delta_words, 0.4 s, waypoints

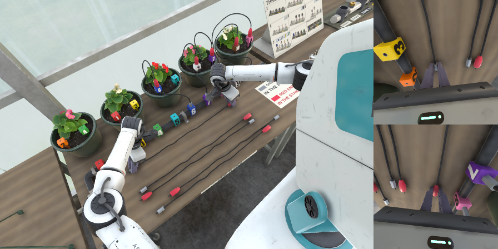R 129 798 646, 28 94 19, -57 0 82, 17. L -324 798 329, -28 94 -20, 57 0 -82, 13. Base. Camera 813, -10 83 55, 99 12 0

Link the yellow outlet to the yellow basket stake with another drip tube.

R left 3 up 11 away 2 tipleft 2 close 17 L left 1 up 7 tipaway 1 ccw 1 tipright 1 close 13 B500500500
